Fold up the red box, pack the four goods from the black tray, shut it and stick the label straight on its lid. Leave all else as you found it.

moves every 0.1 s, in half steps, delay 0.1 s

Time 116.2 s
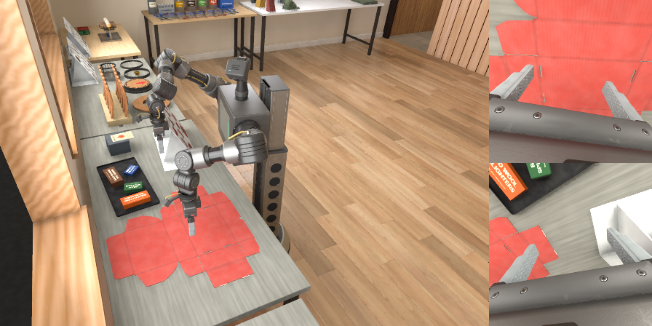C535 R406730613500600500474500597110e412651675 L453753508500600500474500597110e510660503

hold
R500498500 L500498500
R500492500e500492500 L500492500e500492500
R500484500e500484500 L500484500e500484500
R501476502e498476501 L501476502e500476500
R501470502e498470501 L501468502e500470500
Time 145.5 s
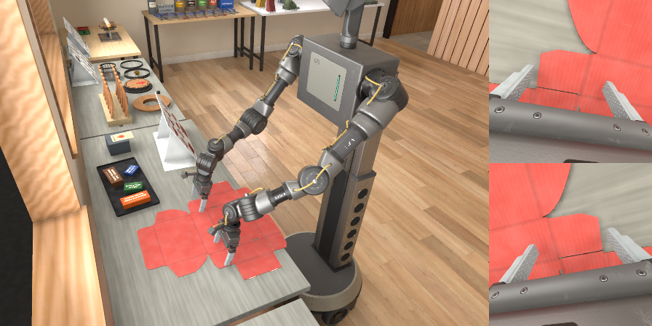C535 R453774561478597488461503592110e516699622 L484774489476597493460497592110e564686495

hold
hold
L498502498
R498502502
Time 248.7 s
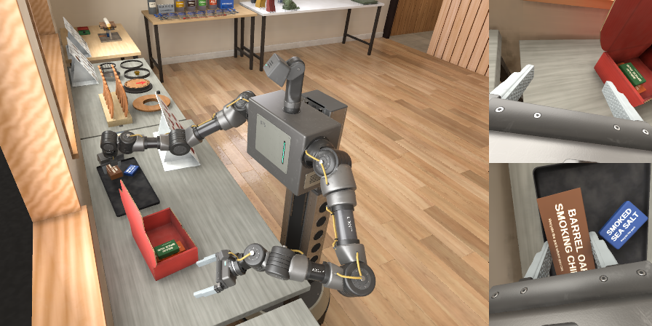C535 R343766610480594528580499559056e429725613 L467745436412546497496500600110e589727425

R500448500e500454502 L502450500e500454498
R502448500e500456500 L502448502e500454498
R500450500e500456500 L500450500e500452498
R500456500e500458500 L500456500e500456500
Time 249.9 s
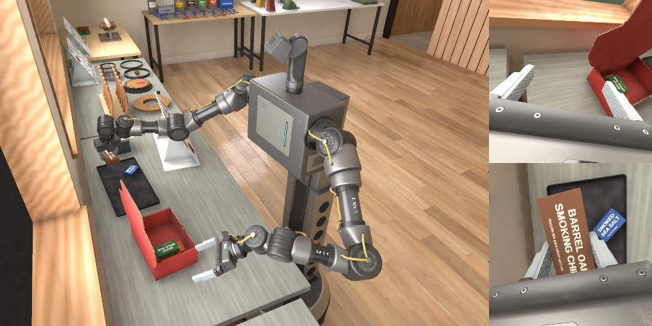C535 R343746610480594528580499559056e429705614 L467725436412546497496500600110e589708425

R507498495500498502500
R529502470500484502500
R555506439500470500500
R572508426500462498500
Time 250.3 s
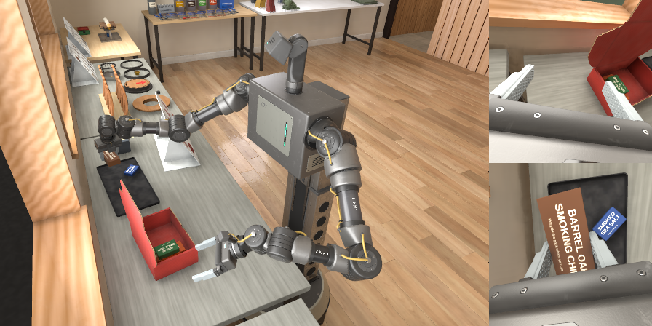C535 R345746608478594526578500563056e431708614 L467725436412546497496500600110e589708425

R574508422500462500500
R574510422500462500500
R574510422500460498500
R574510422500460498500
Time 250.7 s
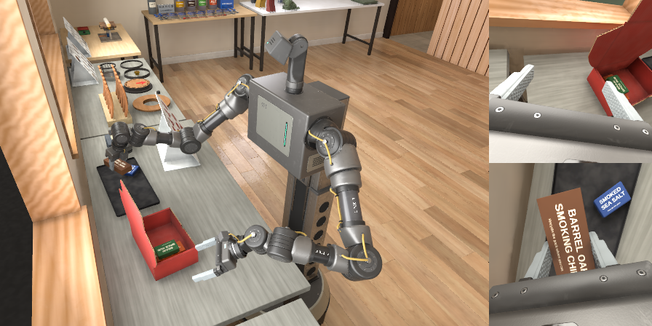C535 R360748592472594520558501581056e443722611 L467725436412546497496500600110e589708425

R573510420500462500500
R575510420500460500500
R574508422500460498500
R574508422500462498500
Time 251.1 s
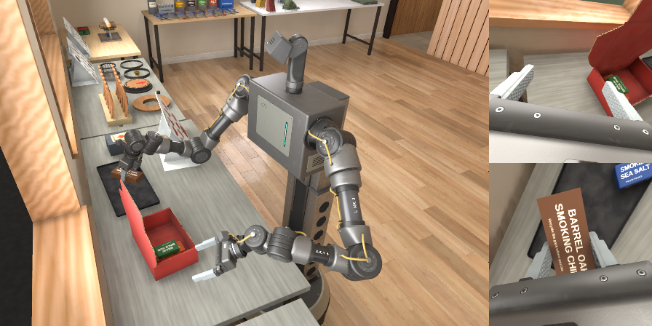C535 R375750576467594511533500594056e454731605 L467725436412546497496500600110e589708425

R572508422500462500500
R572508422500462500500e552524461
R570506421500462500500
R565502413500462500500
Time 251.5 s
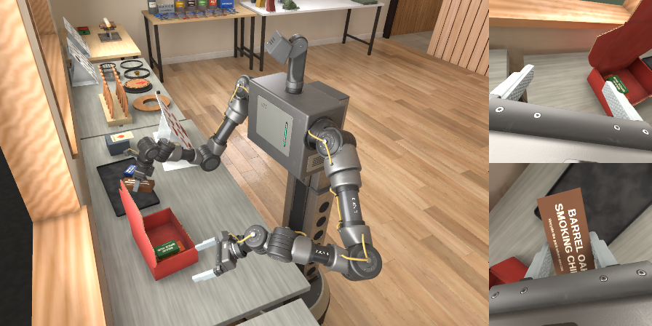C535 R390751560465594502505500600056e464737598 L467725436412546497496500600110e589708425

R558500408500460500500
R552498407500462500500
R551498404500462500500
R553498405500460500500
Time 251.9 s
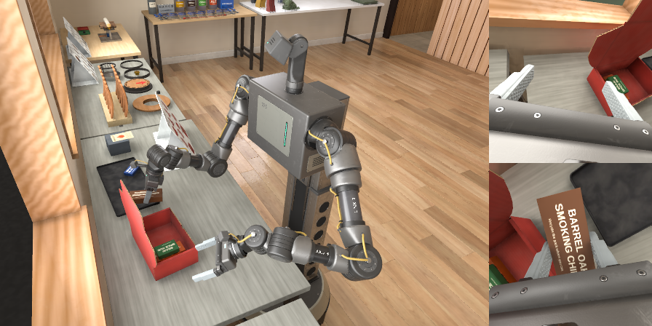C535 R401752543466594494481499598056e471739589 L467725436412546497496500600110e589708425

R553500405498462498500
R550506406498466498500
R546516410500472500500
R536538418500484502500
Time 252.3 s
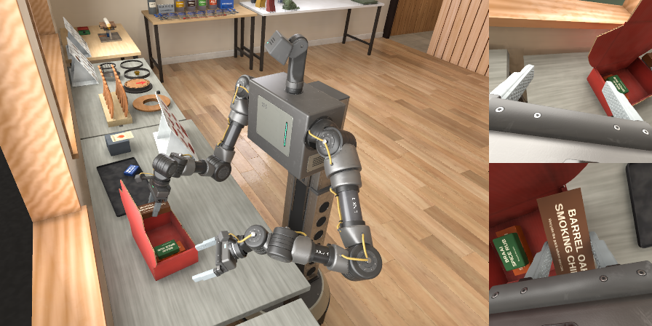C535 R414752521470594484452500588056e475737579 L467725436412546497496500600110e589708425

R526564433498494500500
R514588462
R504600488
R500586502
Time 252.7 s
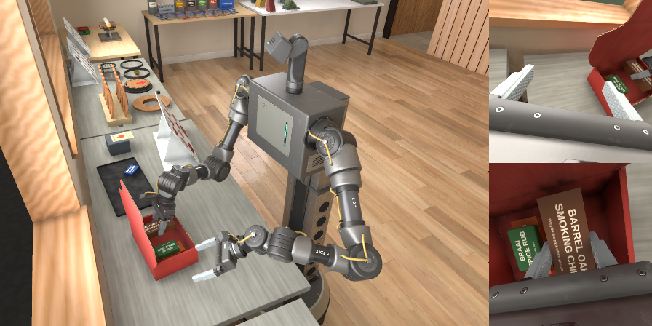C535 R419764507471594482446499584056e474736579 L467725436412546497496500600110e589708425

R499560504500500500515
R499530504
hold
hold
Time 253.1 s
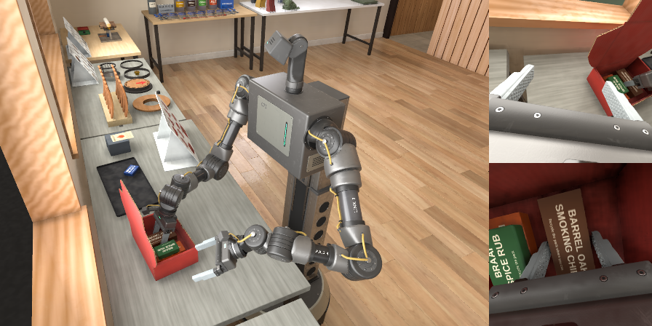C535 R419777507471594482446499584065e472737583 L467725436412546497496500600110e589708425

hold
hold
R498500500e492496501
Re484492500
Re478488499
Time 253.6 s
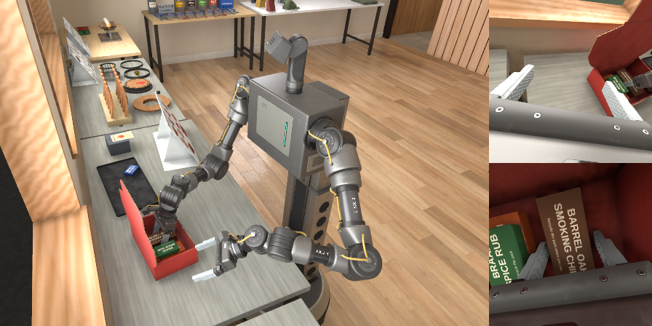C535 R419778507471594482446499584071e472737583 L467725436411546497496500600110e589708425

Re474486498
Re470484496
Re468482495
Re464478495
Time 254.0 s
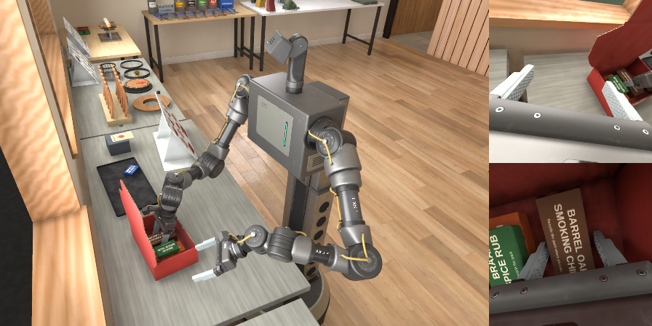C535 R419778507470594482446499584071e467734583 L467725436412546497496500600110e589708425

Re460474494
Re456470496
R500498500e452466497
Re448460498
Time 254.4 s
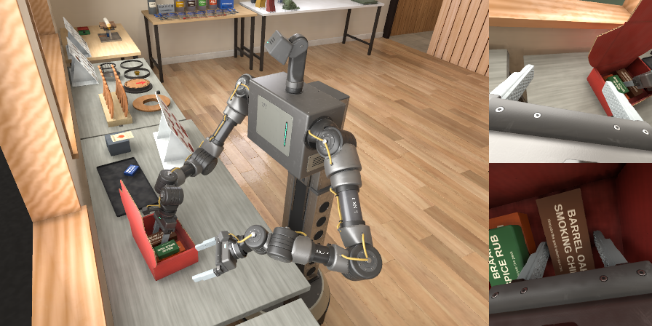C535 R419778507470594482446499584071e459729583 L467725436412546497496500600110e589708425

Re445458500
Re447454500
R500500500e447450500
Re449448501
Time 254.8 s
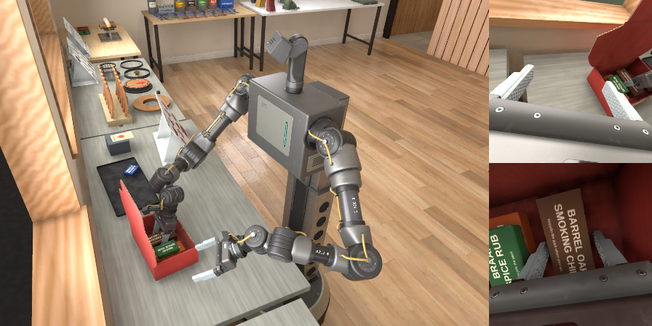C535 R419777507470594482446499584071e448720583 L467725436412546497496500600110e589708425

Re452444497
Re444430494
R496498501500500500500e449428492
Re461438488
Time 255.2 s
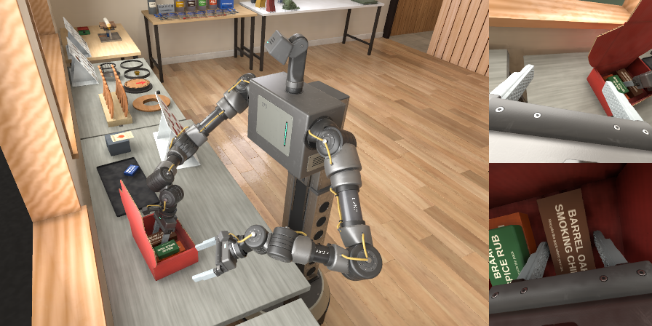C535 R419777507470594482446499584071e438709582 L467725436411546497496500600110e589708425

Re466436485
R502498500e472436482
Re479442481
hold
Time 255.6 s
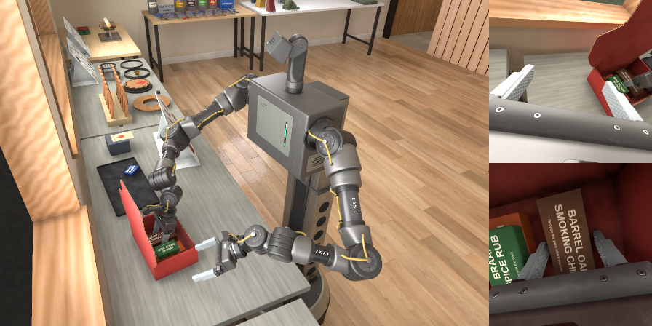C535 R419778507470594482446499584071e431696579 L467725436412546497496500600110e589708425

R500500500
hold
R500500502
hold
